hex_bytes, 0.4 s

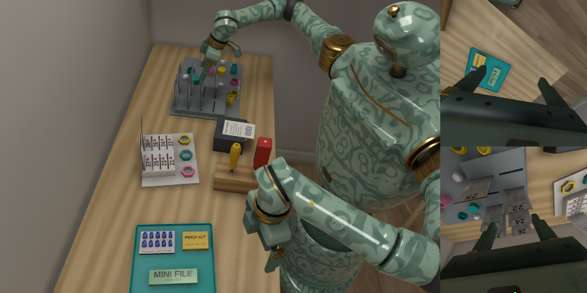R -2 769 1103, -32 95 1, -4 -1 -100, 74. L 138 678 360, 0 100 0, 30 0 -95, 110. Base. Camera 955, 6 73 68, 100 -8 0

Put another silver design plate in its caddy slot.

9DE55F7D581A81E853548800800800800800800000800800800
